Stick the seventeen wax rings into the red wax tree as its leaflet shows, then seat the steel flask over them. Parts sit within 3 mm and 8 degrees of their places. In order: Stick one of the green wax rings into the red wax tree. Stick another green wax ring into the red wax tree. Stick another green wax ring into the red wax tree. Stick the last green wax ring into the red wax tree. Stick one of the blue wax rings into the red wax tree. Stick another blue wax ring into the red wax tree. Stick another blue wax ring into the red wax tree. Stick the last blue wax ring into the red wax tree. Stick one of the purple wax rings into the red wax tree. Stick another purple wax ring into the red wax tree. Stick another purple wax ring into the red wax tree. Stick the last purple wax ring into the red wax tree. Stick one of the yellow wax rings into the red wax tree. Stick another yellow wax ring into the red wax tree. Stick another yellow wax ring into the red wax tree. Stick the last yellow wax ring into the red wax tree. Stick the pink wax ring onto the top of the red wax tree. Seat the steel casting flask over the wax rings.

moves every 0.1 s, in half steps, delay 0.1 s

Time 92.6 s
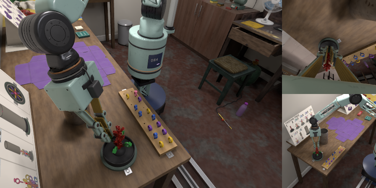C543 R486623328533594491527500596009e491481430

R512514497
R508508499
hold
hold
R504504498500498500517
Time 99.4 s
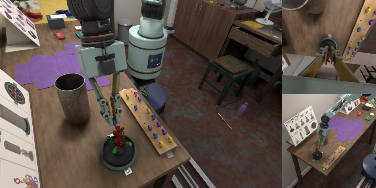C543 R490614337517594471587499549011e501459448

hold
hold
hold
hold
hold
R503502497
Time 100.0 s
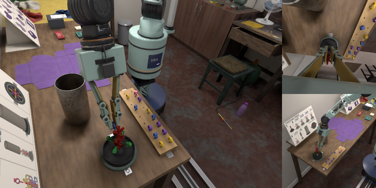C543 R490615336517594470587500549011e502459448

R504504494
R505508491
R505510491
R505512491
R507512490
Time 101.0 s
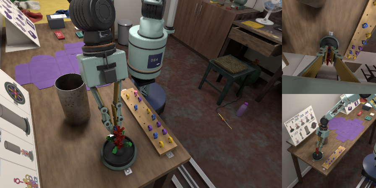C543 R492617333517594470587500549011e502462445

hold
R500500500
R495492504
R490484513
R488474523
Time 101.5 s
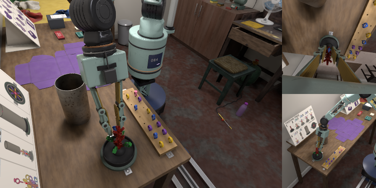C543 R491616334517594470587500549027e502461446

R488468532
R505472537506500504500
R534486542517500508500
R558502542525500513500
R565510539532500519500
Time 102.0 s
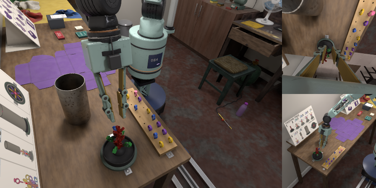C543 R496611344512597478587500549027e508455452

R568512536537498521500
R567516534537498521500
R566518532537500521500
R568518531536500521500
R566524532536500521500
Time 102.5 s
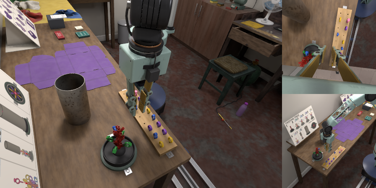C543 R515615353494599509587500549027e525462441

R565528533537500519500
R560538528534500518500
R552550523531500517500
R538556516523500512500
R517558508513500505500
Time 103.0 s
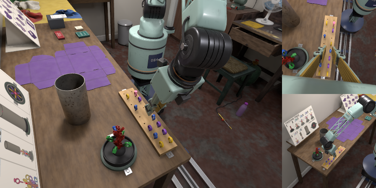C543 R529626360480591535587501549027e540478426

R504544505
R500532500
R500516500
R500506500
hold
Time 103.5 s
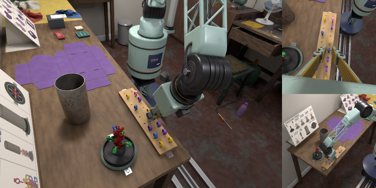C543 R530633361479590537587500549027e541483421

hold
hold
R500500500498500501473
hold
R500498500500500500500
hold
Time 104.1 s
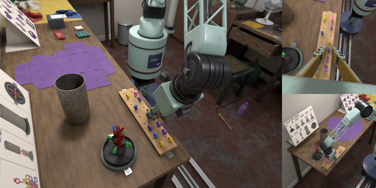C543 R530633361479591537587500549015e541483422

hold
hold
R500492500
R500474500
R494458496497494499500
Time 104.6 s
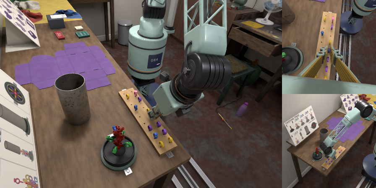C543 R530632361479591537587500549011e541482423

R483450490494484496500
R473452483490476493500
R464456477487470490500
R456462475487468490500
R454466474486468489500
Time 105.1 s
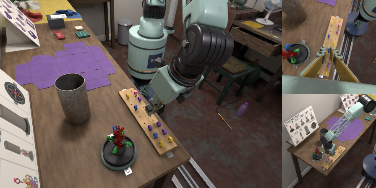C543 R523619357479594525575499566011e536470432

R452468471486466489500
R450472472488466488500
R452474471490466487500
R451474469489466485500
R450474470489468485500
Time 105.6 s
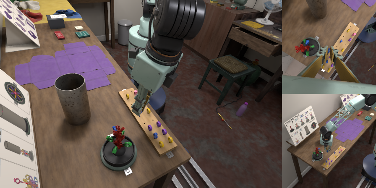C543 R510612349485598510550499587011e526463440

R450474470491468484500
R450480470493466484500
R450480470495466483500
R449480468495466483500
R451480467495468483500
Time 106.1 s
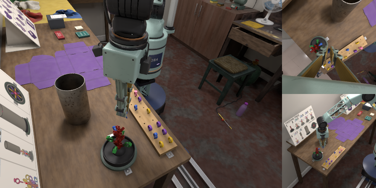C543 R496605340499600501519499598011e512463441

R452482464497468484500
R452484464499466483500
R453490462501466482500
R455494458501468482500
R465506456501468482500
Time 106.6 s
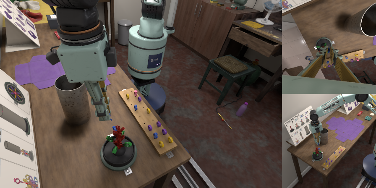C543 R482600330515599503487499599011e498475433

R481522452504466483500
R500536454504468483500
R516548462506470484500
R525548473505474487500
R530550484504480489500
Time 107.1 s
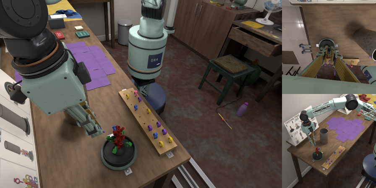C543 R480607319527595513457500590011e491500416

R528538494502488495500
R521526502
R511510504
R503504503
hold
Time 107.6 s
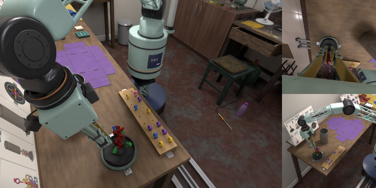C543 R486615318529594517451500587011e492504413

hold
hold
hold
R502502499
R503506501
R506508504
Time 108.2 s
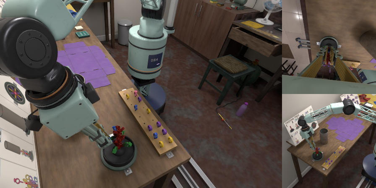C543 R486615318529594517451500587011e493504413

R509508505
R511510504
R511512506
hold
R503502501499500498500
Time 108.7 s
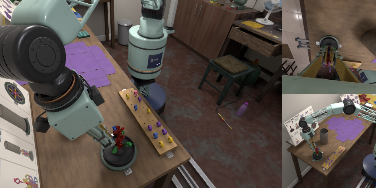C543 R488618319529594517451500587011e494503414

hold
hold
R503502501500500500516
hold
hold
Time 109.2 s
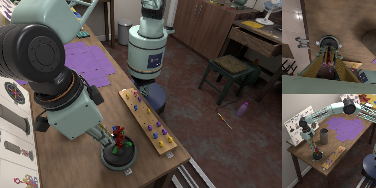C543 R488618320530594516451500587020e494502414

hold
hold
hold
R495494498
R486484493
R477474488
